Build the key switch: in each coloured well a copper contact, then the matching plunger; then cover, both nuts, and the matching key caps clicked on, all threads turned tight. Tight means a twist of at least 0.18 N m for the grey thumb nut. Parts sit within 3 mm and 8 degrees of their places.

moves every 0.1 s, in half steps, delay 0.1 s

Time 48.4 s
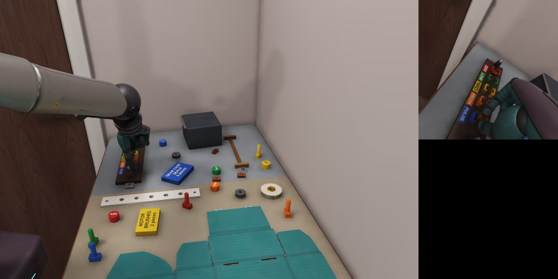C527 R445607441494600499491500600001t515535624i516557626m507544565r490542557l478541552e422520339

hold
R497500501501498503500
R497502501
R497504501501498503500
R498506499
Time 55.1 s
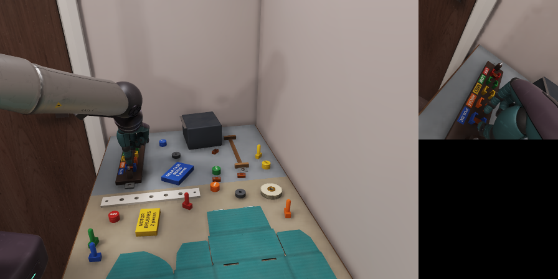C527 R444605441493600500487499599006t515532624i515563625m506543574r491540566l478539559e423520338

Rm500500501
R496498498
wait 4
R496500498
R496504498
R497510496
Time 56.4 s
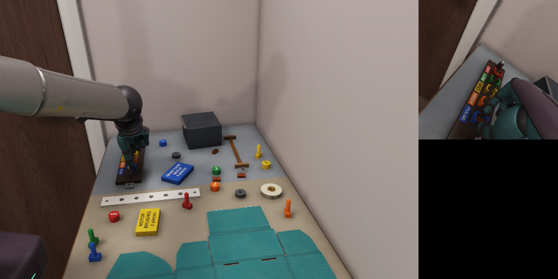C527 R444608440494600500487499599007t515531624i515563626m506543575r491540566l478539559e424521338

R496512498
R496512498
R496514498
R497514496
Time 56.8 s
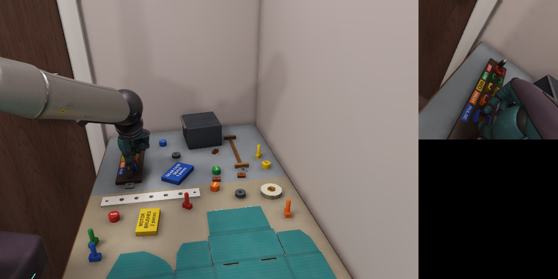C527 R444610441494600500487499599005t515533624i515563626m506543575r491540566l478539559e425521339

R499514497t500497501
R499512497t500496501
Rt500495501
Rt501494501
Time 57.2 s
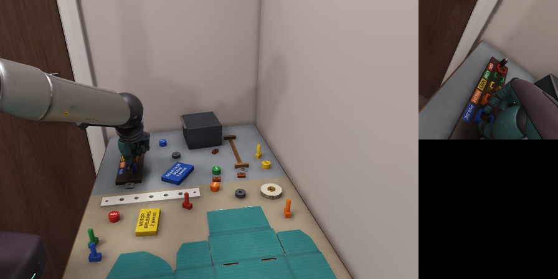C527 R444612441494600500487499599004t515534624i515563626m506543575r491540566l478539559e426522339

hold
R499498497t501493501
R498498495
Rt500493500
R498498495t500493500
Rt500492501
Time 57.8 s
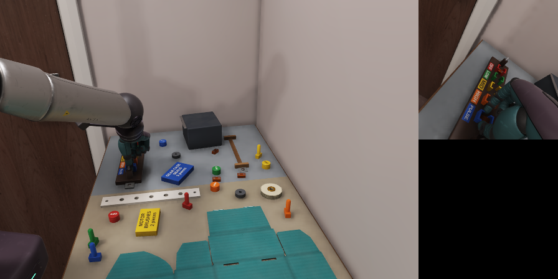C527 R444612441494600500487499599005t515533624i515563626m506543575r491540566l478539559e427522340

Rt500491501
R499498493t500500501i500494500
Rt500502501
Rt500503501i501493500
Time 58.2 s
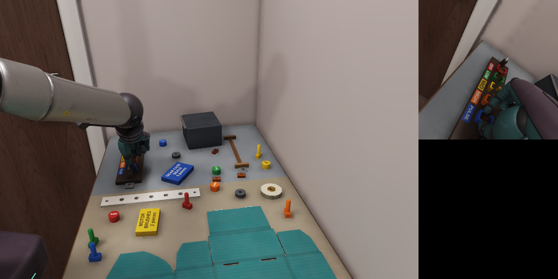C527 R444612441494600500487499599003t515534624i515560626m506543575r491540566l478539559e427522340

R500500496t500504500
Rt500505500i500498499
Rt500503499i501494498m500500499
Rt500505498i501490497m500500497r499500498l501501498
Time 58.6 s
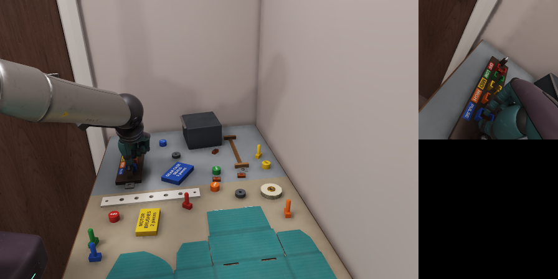C527 R444612440494600500487499599000t515537625i516558626m506543575r491540566l478539559e426522339

Rt500503498i501492498r500500497
Ri501494498m500500497r500500497l501500497
Rt500505498m500500497r500500497l500500498
Rt500505499m500500497r500501498l500500498
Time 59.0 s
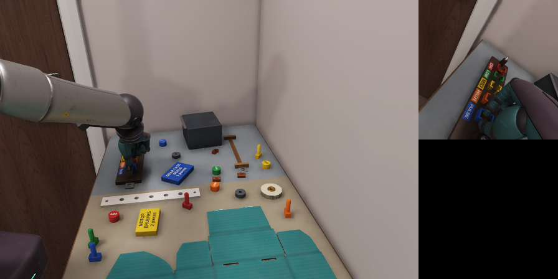C527 R444612441494600500487499599000t515536624i516556626m506543571r490540563l479539557e427522339

hold
hold
hold
R496492498
